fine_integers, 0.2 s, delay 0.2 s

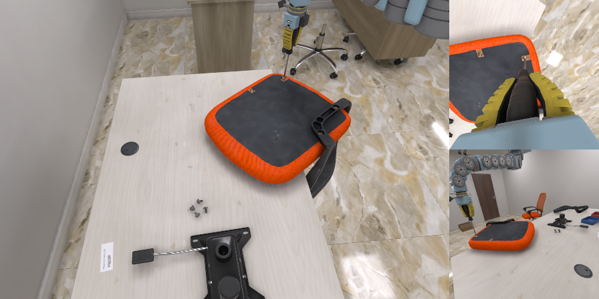R 792 -68 245, 0 0 -100, 37 -93 0, 18. Base. Camera -20 592 854, 57 -25 -78, -43 -90 -2
79245,-6769,24511,-30805,-5960,-34,1810,0,0,0

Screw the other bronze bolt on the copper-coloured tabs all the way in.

79221,-6767,24708,-30625,-6928,-27,367,-3,-10,-3
